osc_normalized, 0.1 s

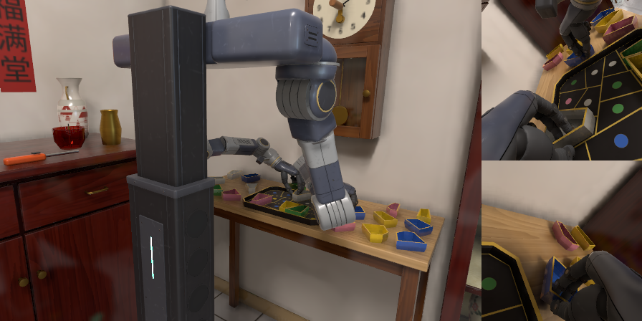R 536 -161 25, 16 -17 -97, 66 -72 23, 0, tips 15 41 124, 24 55 126, 6 55 126, -10 41 62, -21 40 56. L 591 73 31, 7 -25 -96, -25 93 -26, 13, tips 15 -33 124, 23 -61 126, 6 -60 125, -10 -40 65, -22 -40 56. Base. Camera -550 -532 452, 77 60 -22, 62 -79 1

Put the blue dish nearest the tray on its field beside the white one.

[0.002, 0.002, 0.056, 0.000, 0.000, 0.000, 1.00, 0.000, 0.000, 0.000, 0.000, 0.000, 0.000, 0.000, 0.000, 0.000, 0.000, 0.000, 0.000, 0.000, 0.006, -0.004, 0.000, 0.000, 0.042, 0.000, 0.000, 0.000, 0.72, 0.000, 0.000, 0.000, 0.000, 0.000, 0.000, 0.000, 0.000, 0.000, 0.000, 0.000, 0.000, 0.000, 0.000, 0.000, 0.000, 0.000, 0.000]
